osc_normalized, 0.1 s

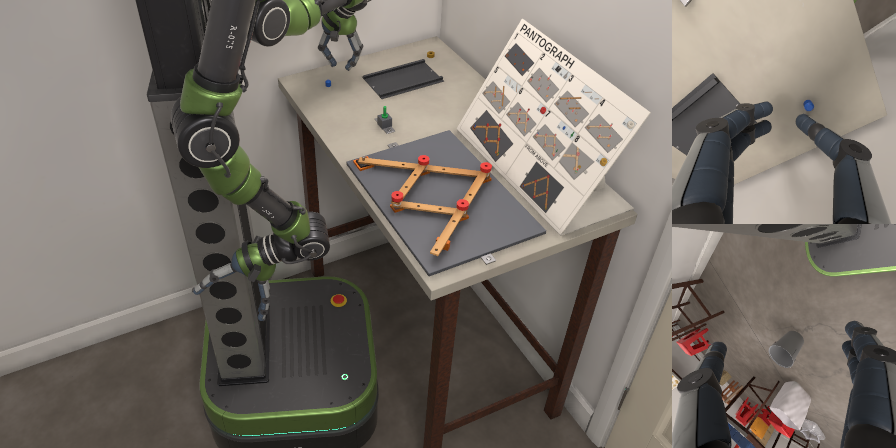R -82 -238 718, -52 -11 -85, 85 -6 -52, 126, tips 0 -75 146, 12 74 147, -12 74 147. L 198 418 882, 1 -1 -100, -95 32 -1, 26, tips 0 22 145, 12 -21 147, -12 -21 147. Base. Camera 127 -1245 1869, 1 73 -69, 100 -6 -4

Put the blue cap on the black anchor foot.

[0.000, 0.000, 0.000, 0.000, 0.000, 0.000, -1.00, 0.000, 0.000, 0.000, 0.000, 0.000, 0.000, 0.000, 0.000, 0.000, -0.045, 0.039, -0.044, -0.004, -0.001, 0.074, 0.59, 0.000, 0.000, 0.000, 0.000, 0.000, 0.000, 0.000, 0.000, 0.000, 0.000, 0.000, 0.000]
